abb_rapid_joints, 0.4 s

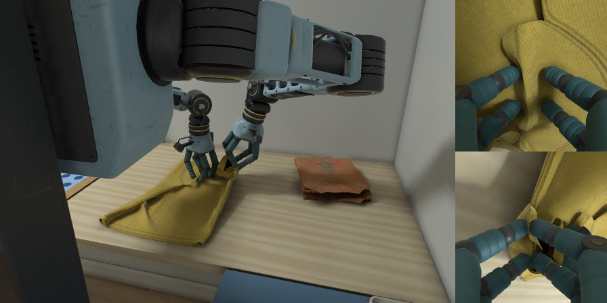R joints 74 45 -95 89 -85 61 102, 499 -143 87, -1 34 -94, -47 83 31, 0, tips 19 -9 128, 19 6 127, -19 7 128, -19 -8 128. L joints 69 -4 -97 46 -103 72 117, 519 -30 24, 1 0 -100, 46 89 0, 21, tips 19 19 131, 19 -18 131, -19 -18 131, -19 18 131. Torso joints 755. Base. Camera -325 -361 465, 89 26 -38, 27 -96 -2
T_ROB_R: MoveAbsJ [74.3,44.8,-94.6,89.2,-85.4,60.5,102.2], vmax, fine, tool0;
T_ROB_R: g_MoveTo 0.0;
T_ROB_R: Set_thumb [18.7,-8.7,128.3];
T_ROB_R: Set_index [18.6,6.1,127.5];
T_ROB_R: Set_middle [-18.6,7.4,128.4];
T_ROB_R: Set_ring [-18.6,-7.7,128.2];
T_ROB_L: MoveAbsJ [69.1,-4.4,-96.6,46.4,-102.8,71.9,116.6], vmax, fine, tool0;
T_ROB_L: g_MoveTo 20.7;
T_ROB_L: Set_thumb [18.8,18.5,131.3];
T_ROB_L: Set_index [18.6,-18.4,131.2];
T_ROB_L: Set_middle [-18.6,-18.3,131.0];
T_ROB_L: Set_ring [-18.6,18.1,131.2];
Set_torso [754.8];
Set_base [0.0,0.0,0.0];

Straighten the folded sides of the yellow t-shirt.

T_ROB_R: Set_thumb [18.8,15.2,113.4];
T_ROB_R: Set_index [18.6,-26.7,102.5];
T_ROB_R: Set_middle [-18.6,-27.5,101.4];
T_ROB_R: Set_ring [-18.6,26.2,102.3];
T_ROB_L: MoveAbsJ [70.9,-2.2,-96.0,50.9,-102.5,73.7,118.5], vmax, fine, tool0;
T_ROB_L: g_MoveTo 25.8;
T_ROB_L: Set_thumb [18.8,21.3,131.3];
T_ROB_L: Set_index [18.6,-20.8,131.1];
T_ROB_L: Set_middle [-18.6,-20.9,131.2];
T_ROB_L: Set_ring [-18.6,21.5,131.4];
Set_base [-0.1,0.0,0.0];
